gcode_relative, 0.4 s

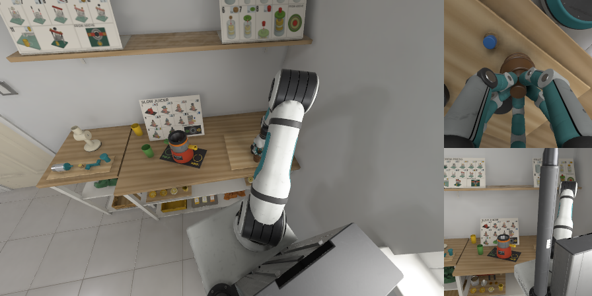R 429 -329 862, 0 0 -100, 58 81 0, 15, tips 0 -15 147, 15 -4 147, 10 13 146, -9 13 147, -15 -5 147. Base. Camera 10 151 1647, 56 -28 -78, -45 -89 0

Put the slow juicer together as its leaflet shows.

G91 G1 X1.6 Y2.3 Z19.3 A0.0 B0.0 C0.0 S0.8
M100 (thumb) 0.0 -6.5 5.2
M100 (index) 8.1 -2.5 7.3
M100 (middle) 4.7 6.4 7.4
M100 (ring) -5.4 6.8 7.6
M100 (little) -8.0 -2.5 8.2
